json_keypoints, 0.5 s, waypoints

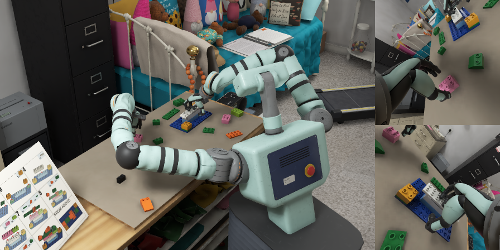R 570 51 60, 1 0 -100, 93 37 1, 28, tips 13 11 91, 13 67 89, 5 36 62. L 588 322 61, 0 0 -100, -73 68 0, 50, tips 13 -8 105, 20 -71 106, 6 -71 105. Base. Camera -897 1015 1092, 72 -46 -53, -54 -84 -1
{"right": {"points": [568.5, 50.2, 180.2, 547.5, 41.8, 59.9, 591.9, 59.7, 60.5], "thumb": [13.1, 11.1, 90.8], "index": [13.3, 66.8, 89.1], "middle": [5.1, 36.5, 62.1]}, "left": {"points": [588.0, 321.6, 180.5, 562.5, 345.4, 60.5, 614.1, 297.8, 60.6], "thumb": [12.7, -7.8, 104.5], "index": [20.4, -70.7, 105.7], "middle": [5.8, -70.5, 105.1]}, "base": [0.0, 0.0, 0.000]}

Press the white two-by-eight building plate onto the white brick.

{"right": {"points": [568.8, 51.1, 173.2, 546.2, 41.8, 53.3, 591.2, 59.9, 53.2], "thumb": [12.4, 11.5, 90.8], "index": [12.5, 67.4, 93.4], "middle": [5.1, 36.5, 62.2]}, "left": {"points": [589.0, 322.0, 179.5, 563.4, 345.7, 59.4, 614.9, 298.1, 59.5], "thumb": [12.6, -7.4, 104.5], "index": [20.7, -70.3, 105.8], "middle": [5.8, -70.6, 105.1]}, "base": [0.0, 0.1, 0.000]}
